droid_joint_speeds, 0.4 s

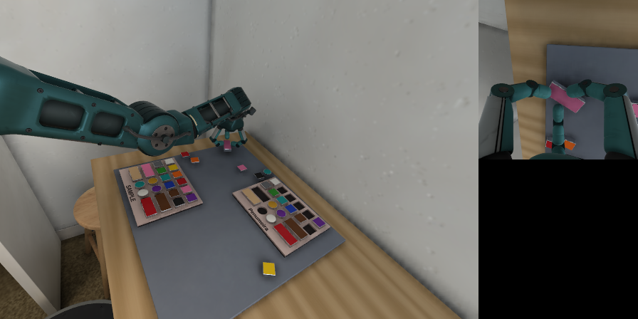R joints -19 52 45 41 -62 125, 655 291 36, 10 21 -97, -40 -89 -23, 29, tips 0 -21 136, 20 12 137, -21 12 137. Torso joints 594. Base. Camera 283 -324 476, 47 66 -58, 86 -50 12

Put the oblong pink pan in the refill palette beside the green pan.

[0.20, -0.09, 0.26, 0.16, -0.42, -0.23, 0.82, 0.000, -0.002, 0.002, 0.002, 0.002, 0.001, 0.000, 0.000, 0.001, 0.000, 0.000, 0.000, 0.000]
